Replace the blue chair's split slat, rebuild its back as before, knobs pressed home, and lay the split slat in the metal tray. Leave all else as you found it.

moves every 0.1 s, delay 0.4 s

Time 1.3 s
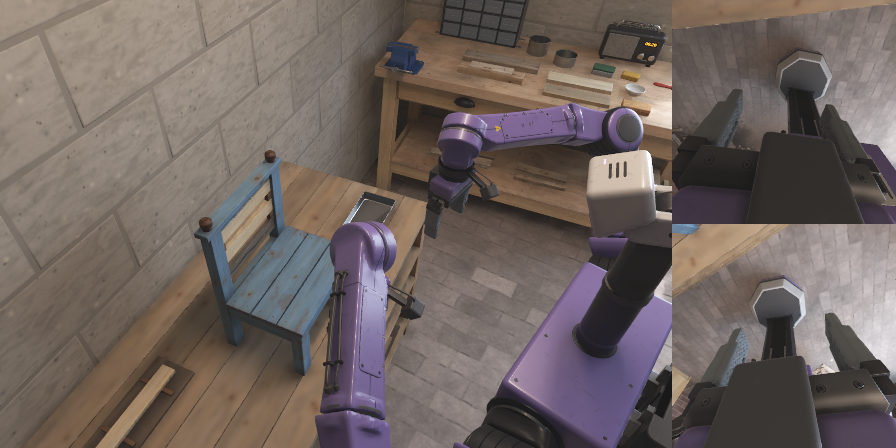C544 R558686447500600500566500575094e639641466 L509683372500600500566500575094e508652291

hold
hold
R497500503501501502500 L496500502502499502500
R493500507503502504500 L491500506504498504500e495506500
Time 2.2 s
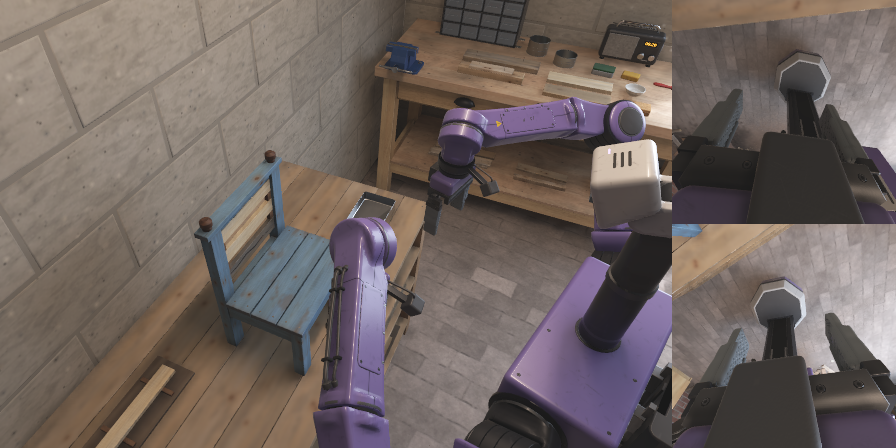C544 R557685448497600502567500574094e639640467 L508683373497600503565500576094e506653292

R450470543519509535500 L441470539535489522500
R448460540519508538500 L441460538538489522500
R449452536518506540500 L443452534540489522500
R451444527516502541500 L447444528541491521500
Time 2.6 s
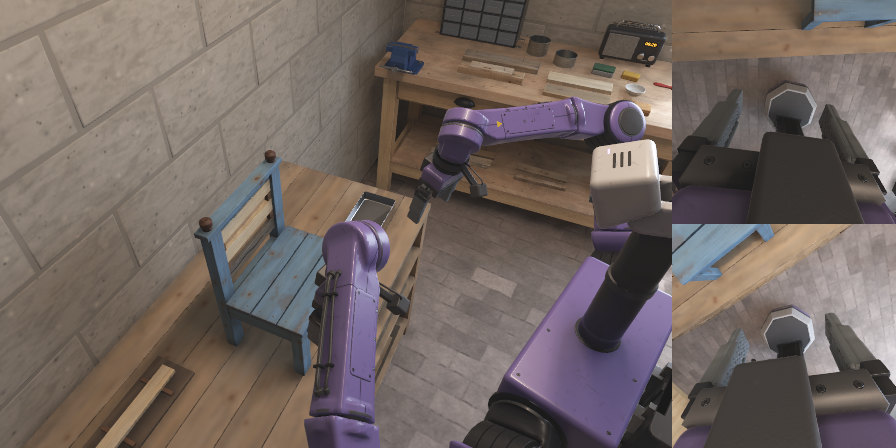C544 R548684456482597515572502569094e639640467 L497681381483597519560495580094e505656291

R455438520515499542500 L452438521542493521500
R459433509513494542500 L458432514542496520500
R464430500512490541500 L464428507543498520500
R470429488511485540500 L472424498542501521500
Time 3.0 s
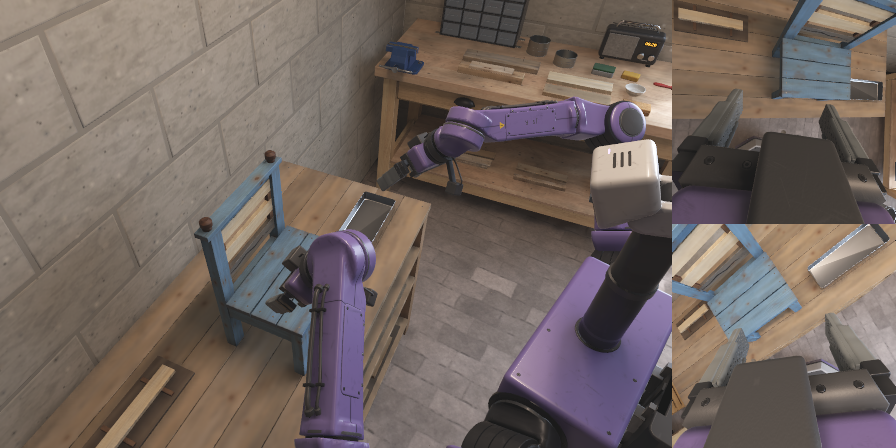C544 R531672469449577538574518564094e641642468 L477670393457575550553476581094e503662288

R476430477511481538500 L481423490542504522500
R483434464510476535500 L492424482540508523500
R490441453510471531500 L503427475538512525500
R498452443511466525500 L517434468533516528500
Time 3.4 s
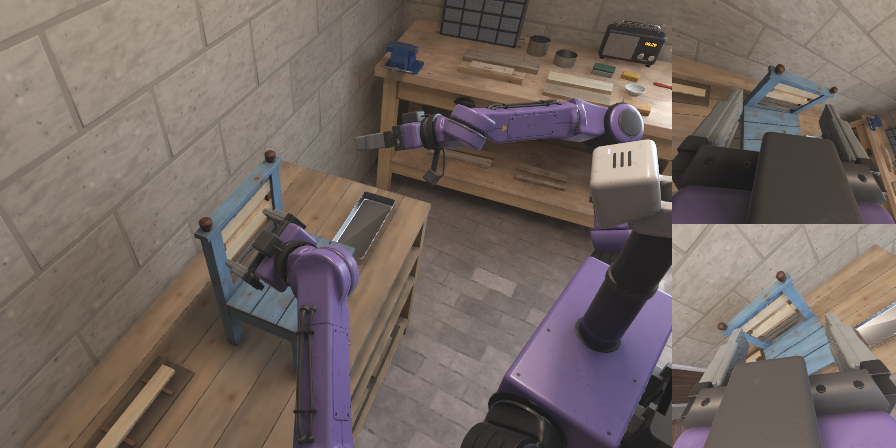C544 R516649474416534543554542573094e642645471 L461646399439527575558451565094e503670283

R505465438512465519500 L528445465527519529500
R508480449510471511500 L529465472517517524500
R508491465507480505500e503506504 L523483481508513516500
R506499479505488501500e504500500 L517493488503508511500
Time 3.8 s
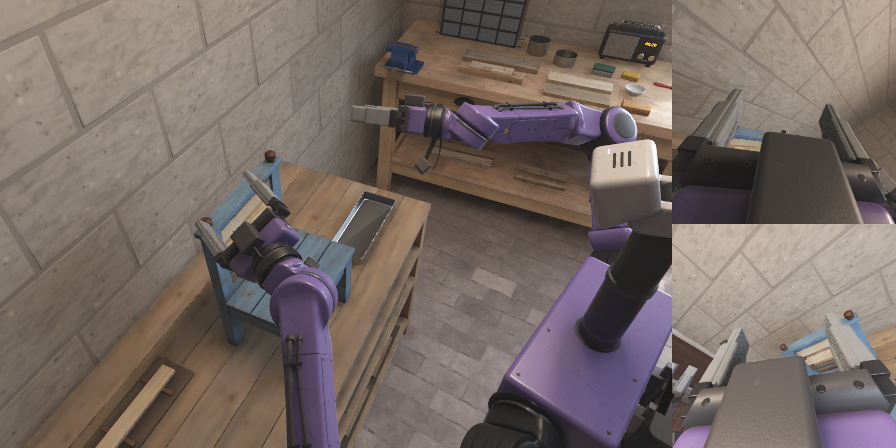C544 R510630464403499524521547586094e642650474 L457624394443483581573444539094e503676279

R504502485504491500500 L513496491502506508500
R504504487504492500500 L512499493501506507500
R504503486503492499500 L511500493500506507500
R504503486503492499500 L511501493499506507500
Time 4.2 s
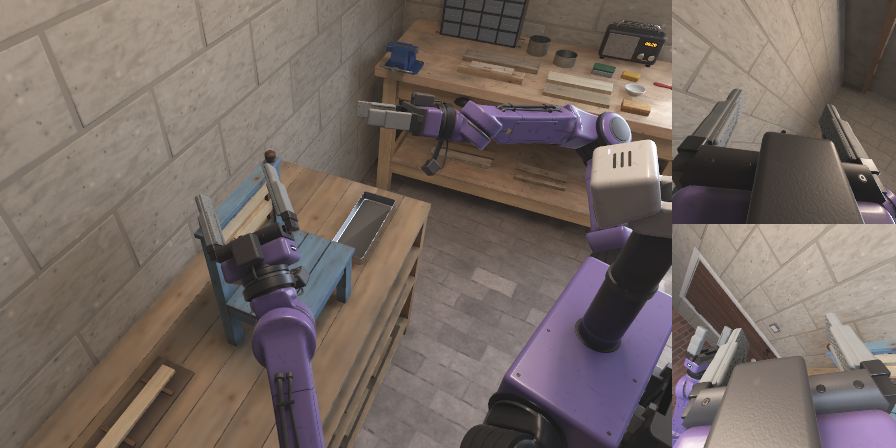C544 R512621447402483490484538591094e643654477 L466610385468451581591461512094e506683274

R504503486504493499500 L512501493498505507500
R504503486504493499500 L512500493498505506500
R505504486504493499500 L512501493499505506500
R508512480506489496500 L518509491495508510500
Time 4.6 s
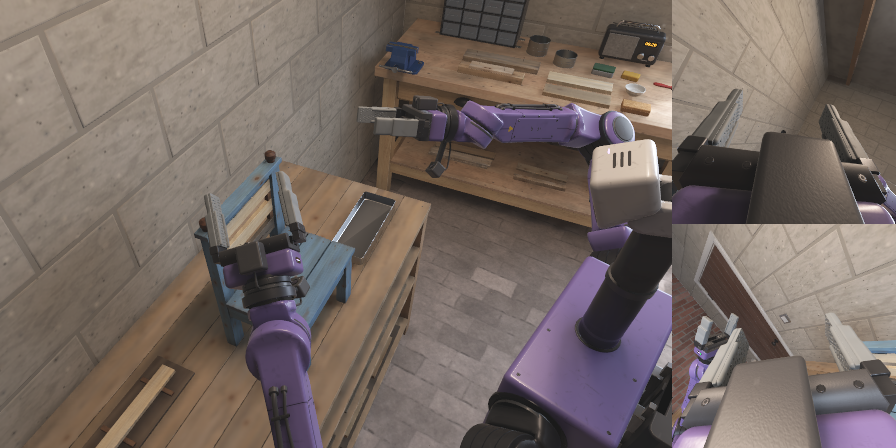C544 R513622443404483479475534591094e644653476 L470610382478447582595469505094e507685272

R514526473511484490500e510479481 L526524488488512515500e506520493
R520541470516481483500e518456454 L532542484480515519500e510524490
R524558476521482475500e516459453 L530561482471514519500
R527570490524487470500e514462452 L521576481464510517500
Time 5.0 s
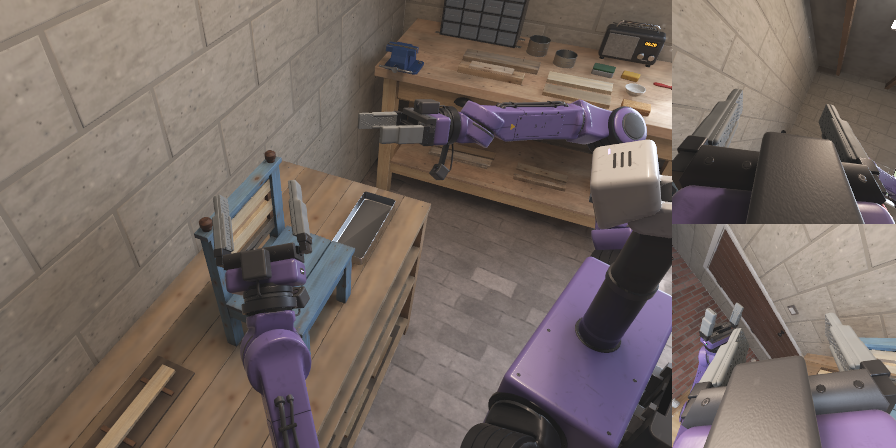C544 R515623438405485471468530590094e647648473 L474610380487447584597477500094e508687271

R528573509525495468500e510481472 L508583477459504513500
R526573525525502467500e507493487 L498583476458500509500
R523565540524508470500e505499498 L490577474460496506500
R520554545522512474500e503502502 L487568472464494504500
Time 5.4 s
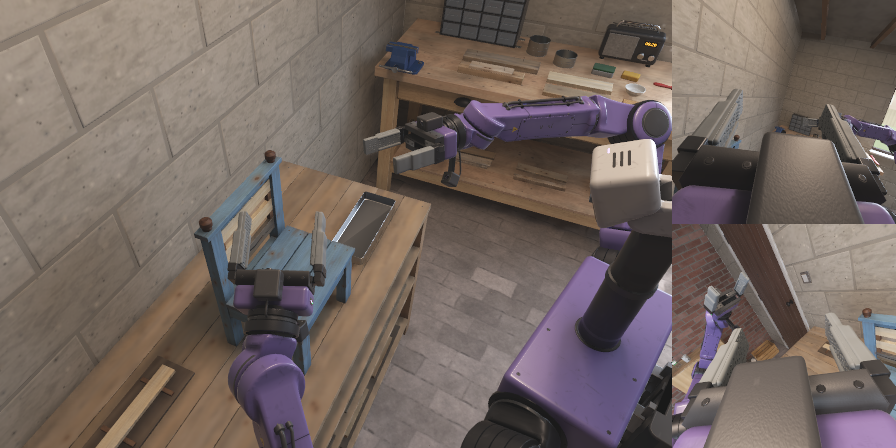C544 R521637428414510451454521586094e653634458 L484624375510467594599496487094e513696267

R517540543519513480500e503502503 L486555472470493503500
R513528536515512485500e502502502 L487543474476493502500
R509518526511510490500e501501502 L491529481483494501500
R505510518507507494500e500501501 L494518488489496501500
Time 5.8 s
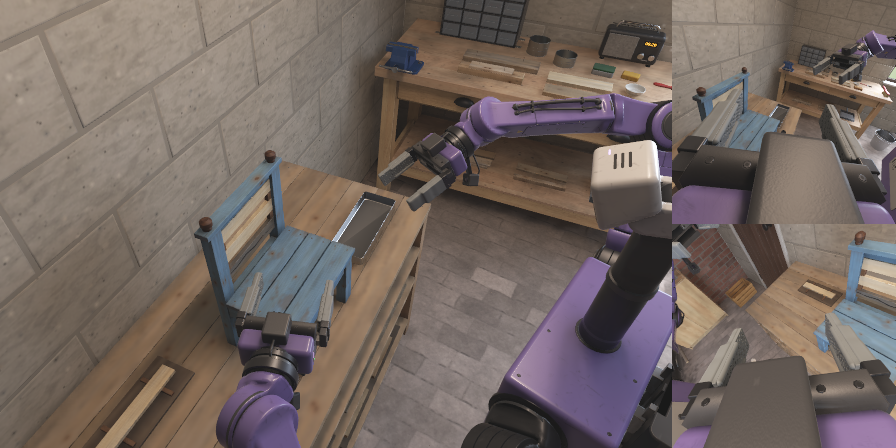C544 R529657434423548458459514590094e655632455 L484647368513507599599500487094e516700265

R503505509 L497509495
R501502504
hold
hold
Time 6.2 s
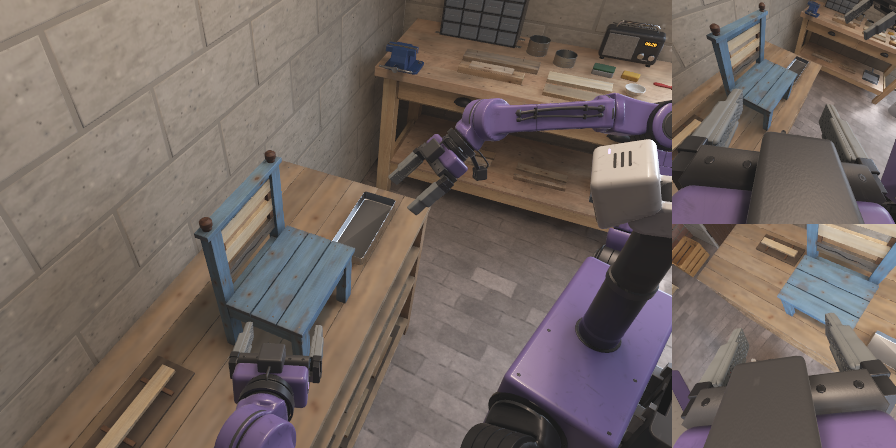C544 R534669448430569481475502597094e656633456 L480664359504537593600500496094e519702263

hold
L500500500
B503500494
B509500481
R500500501 B518499463
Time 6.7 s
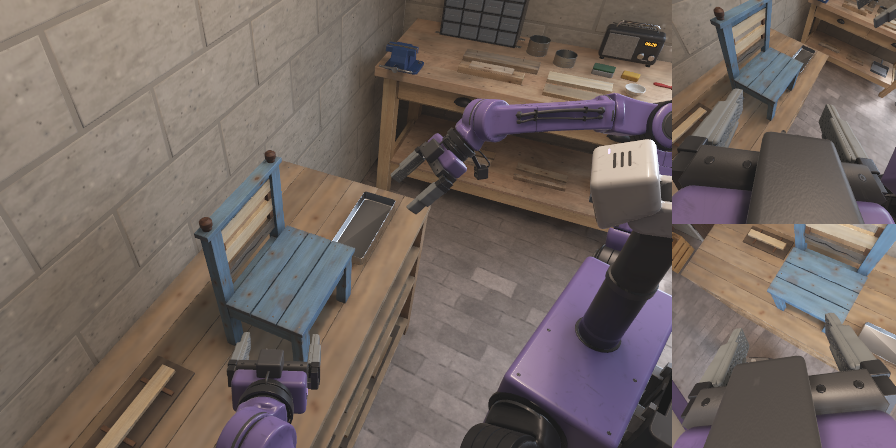C544 R534670449431571484477500597094e656633456 L479666358503540591600500497094e519702263

R499501504 L499501504 B526499446
R499502506 L498501507 B533498434
B536498429
B536498427
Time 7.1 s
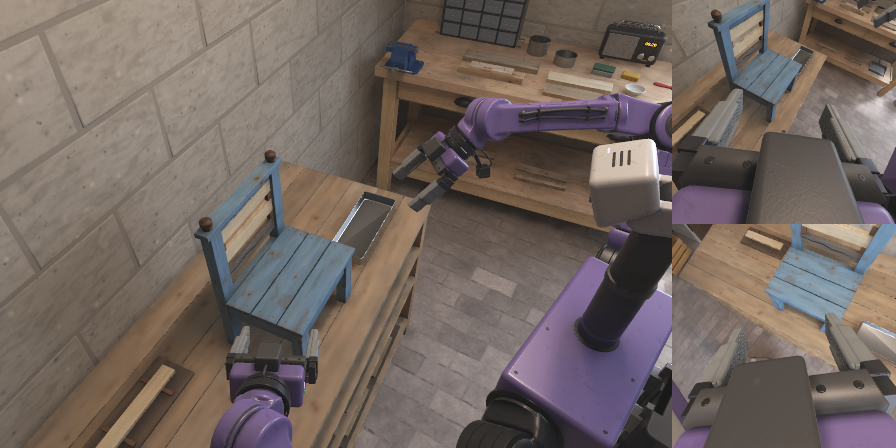C544 R537670454430570487481500598094e658633456 L477665365507540591600501492094e512702270

B534498432
L502499498500500500500 B529498441
L502499497 B522499455
B513499474
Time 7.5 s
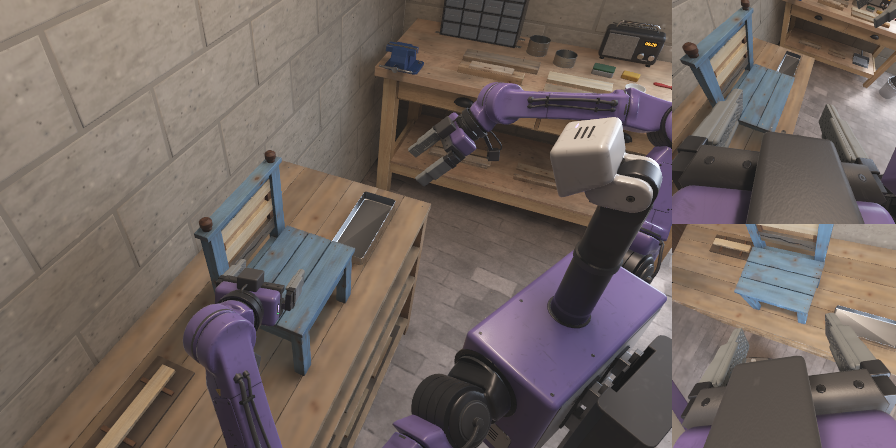C544 R547670479429571500500500600094e667633456 L471666403524541588596500474094e488702301

B508500493
R499498495 L500499494 B511500513
L499499495 B522500533
B536501551
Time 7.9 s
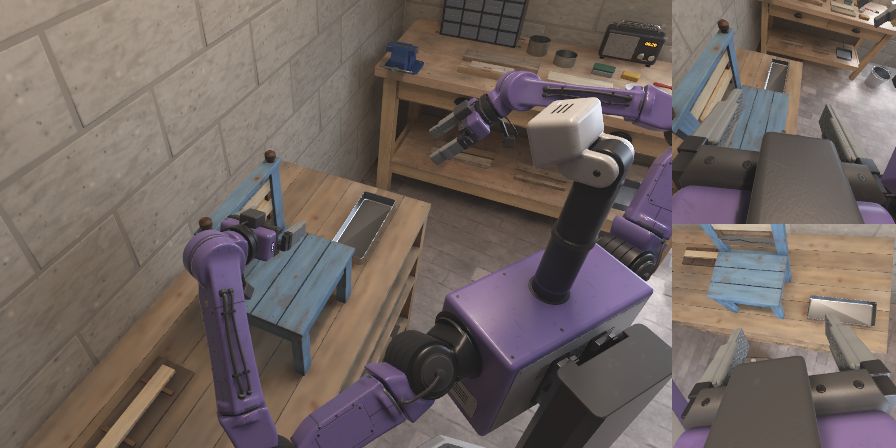C544 R557671494430571509514501599094e674633455 L473666429536541584592500461094e475702325

L495502505 B545502564
R494504507 B550503570
L497501501 B549503568
B543502559
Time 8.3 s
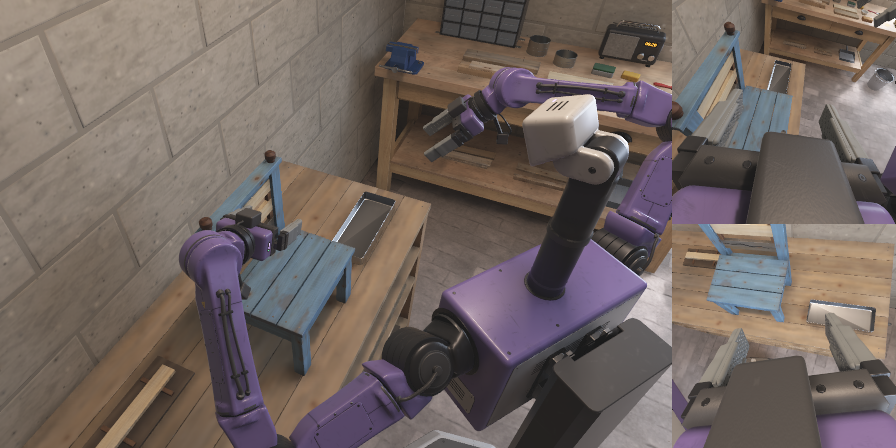C544 R550669494429570507509500600094e669633461 L469665424531540586594501465094e475702325

L502499495 B532501544
R504498497 B518501526
L504499500
R506498499
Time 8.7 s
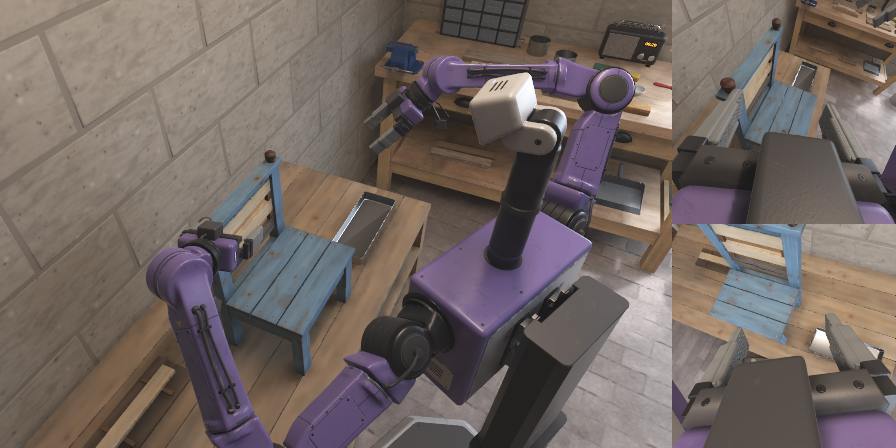C544 R513671502430571491488500599094e636633494 L448666417514541590599500485094e477702318

L504498500
hold
hold
hold
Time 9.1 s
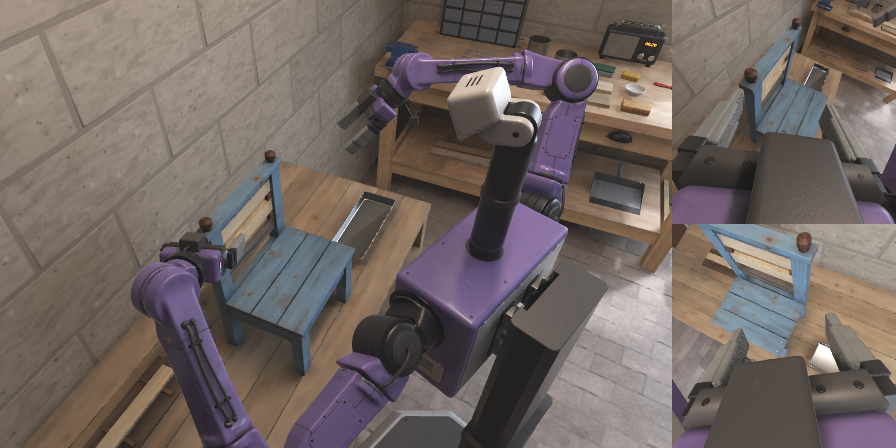C544 R506670501430571488483500599094e628633499 L444666413509541591600500490094e478702316

hold
hold
hold
R500500500
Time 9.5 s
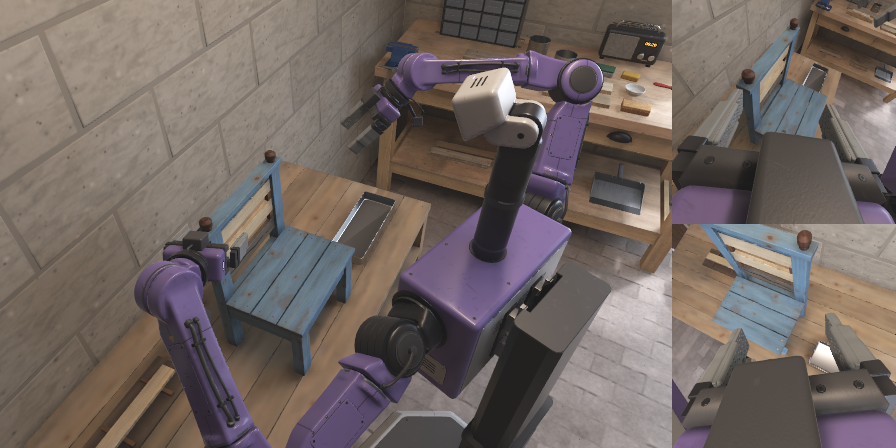C544 R506670501430571488484500599094e629633499 L445666414509541591599500490094e477702317

hold
hold
R492501496500500500460e493500503 L496505506500500500460
R483502490500500500460e484500506 L490510513500500500460
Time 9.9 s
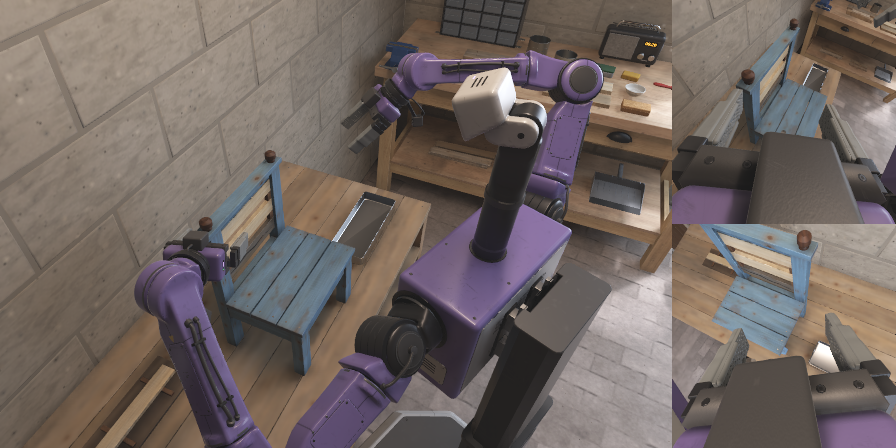C544 R507670501430570488484500599094e629633499 L445666414509541591599500490094e477702317

R468503482500500500460e469500510 L481520525500499500468
R455505477500500500460e457499510 L472527534
R445506472500499500460e447496503 L468533540
R440507469500499500476e442493494 L467533540500499500500
